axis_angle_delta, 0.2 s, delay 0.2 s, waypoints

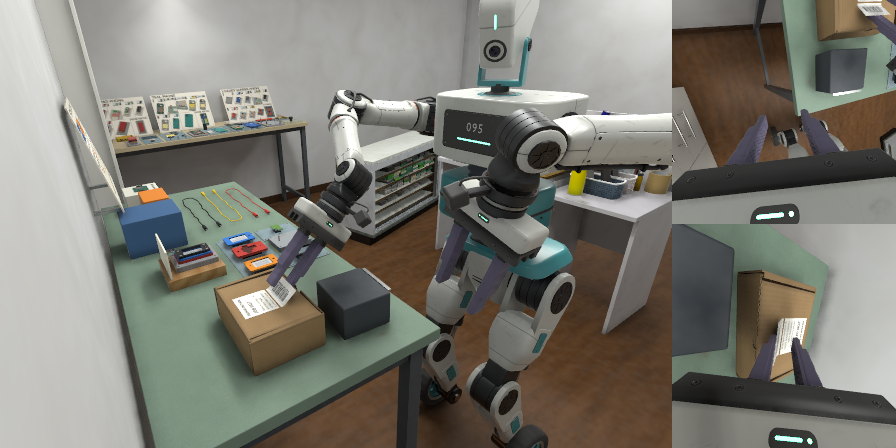R 688 1 101, 71 0 -71, 71 0 71, 27. L 505 288 168, 0 -30 -95, -1 -95 30, 60. Base. Camera 935 629 519, -48 -78 -41, -84 54 -4

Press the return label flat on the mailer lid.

right position: -1.0 0.0 0.3; rotation: -0.38 -0.84 0.39 0.5
left position: 0.1 0.0 0.0; rotation: -0.78 -0.46 0.43 0.6
base: 0.0 0.0 0.0
